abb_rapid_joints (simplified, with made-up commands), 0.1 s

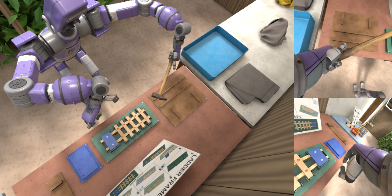R joints 151 32 -109 97 86 -111 135, 552 -194 933, 0 0 -100, 21 -98 0, 4, tips 17 33 107, 18 61 108, 6 43 74, -10 40 66. L joints 145 64 -106 71 114 -87 40, 535 363 908, -44 -56 -70, -72 -25 65, 0, tips 64 -97 79, 22 -38 63, 5 -41 52, -12 -41 47. Torso joints 273. Base. Camera 869 -242 1770, -25 35 -90, 72 69 8
T_ROB_R: MoveAbsJ [151.1,31.5,-108.5,96.5,85.5,-110.5,134.8], v10, fine, tool0;
T_ROB_R: g_MoveTo 3.9;
T_ROB_R: Set_thumb [17.3,33.2,106.8];
T_ROB_R: Set_index [18.0,60.8,107.7];
T_ROB_R: Set_middle [6.2,43.3,74.4];
T_ROB_R: Set_ring [-10.0,40.0,65.7];
T_ROB_L: MoveAbsJ [144.8,63.6,-106.0,70.8,114.2,-87.3,39.8], v10, fine, tool0;
T_ROB_L: g_MoveTo 0.0;
T_ROB_L: Set_thumb [64.1,-96.8,78.6];
T_ROB_L: Set_index [22.2,-38.2,62.8];
T_ROB_L: Set_middle [5.4,-41.2,52.3];
T_ROB_L: Set_ring [-12.1,-40.8,47.1];
Set_torso [272.6];
Set_base [0.0,0.0,0.0];

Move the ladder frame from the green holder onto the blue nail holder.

T_ROB_R: MoveAbsJ [151.2,31.5,-108.5,96.6,85.6,-110.6,134.9], v150, fine, tool0;
T_ROB_R: Set_thumb [17.4,33.3,106.0];
T_ROB_R: Set_index [17.8,60.9,107.6];
T_ROB_R: Set_middle [6.1,43.3,74.6];
T_ROB_R: Set_ring [-10.0,39.9,65.7];
T_ROB_L: MoveAbsJ [144.6,64.1,-105.7,70.8,114.8,-86.8,39.3], v200, fine, tool0;
T_ROB_L: Set_thumb [64.3,-95.2,79.7];
T_ROB_L: Set_index [22.4,-39.3,58.5];
T_ROB_L: Set_middle [5.1,-44.7,52.2];
T_ROB_L: Set_ring [-12.2,-42.1,46.3];
Set_base [23.1,30.6,-1.5];
